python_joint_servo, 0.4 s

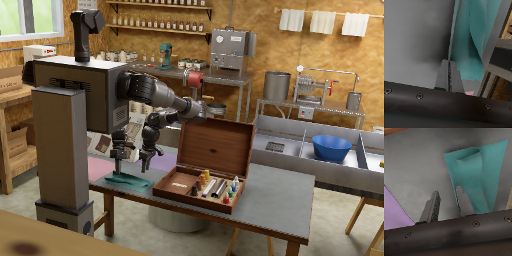R joints 65 27 -107 109 -61 -29 77, 372 -146 68, 0 13 -99, -100 3 0, 32. L joints 64 4 -113 73 -56 9 70, 360 11 25, -41 -21 -89, -91 3 42, 2. Torso joints 904. Base. Camera -1246 -895 924, 90 28 -32, 31 -95 6
right.servo_j([1.127, 0.477, -1.869, 1.899, -1.061, -0.506, 1.343])
right.gripper.move(0.032)
left.servo_j([1.109, 0.066, -1.967, 1.269, -0.978, 0.161, 1.222])
left.gripper.move(0.002)
torso.move(0.904)
base.move(0.000, 0.000, 0.000)

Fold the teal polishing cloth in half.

right.servo_j([1.075, 0.473, -1.885, 1.818, -1.026, -0.496, 1.272])
left.gripper.move(0.001)
